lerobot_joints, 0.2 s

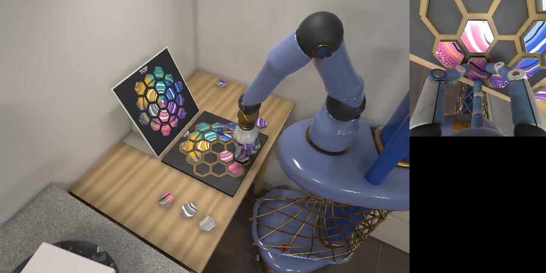R joints -42 32 -39 140 56 24 64, 354 31 52, 0 0 -100, -35 -94 0, 34, tips 0 -24 147, 23 13 147, -21 13 147. Torso joints 580. Base. Camera 374 728 892, 12 -66 -74, -99 -17 -1
{"j1.pos": -41.7, "j2.pos": 32.1, "j3.pos": -39.3, "j4.pos": 139.7, "j5.pos": 55.7, "j6.pos": 24.4, "j7.pos": 64.3, "grip.pos": 24, "thumb_x.pos": 0.0, "thumb_y.pos": -24.1, "thumb_z.pos": 146.5, "index_x.pos": 23.1, "index_y.pos": 12.8, "index_z.pos": 147.0, "middle_x.pos": -21.4, "middle_y.pos": 12.5, "middle_z.pos": 146.8, "t1.pos": 579.7, "forward.pos": 0.0, "left.pos": 0.0, "turn_left.pos": 0.0}

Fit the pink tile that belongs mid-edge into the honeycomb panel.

{"j1.pos": -39.6, "j2.pos": 33.0, "j3.pos": -36.8, "j4.pos": 139.9, "j5.pos": 58.3, "j6.pos": 22.9, "j7.pos": 61.9, "grip.pos": 14, "thumb_x.pos": 0.0, "thumb_y.pos": -12.4, "thumb_z.pos": 142.1, "index_x.pos": 7.2, "index_y.pos": 4.6, "index_z.pos": 139.7, "middle_x.pos": -6.5, "middle_y.pos": 4.3, "middle_z.pos": 139.6, "t1.pos": 579.8, "forward.pos": 0.0, "left.pos": 0.0, "turn_left.pos": 0.0}
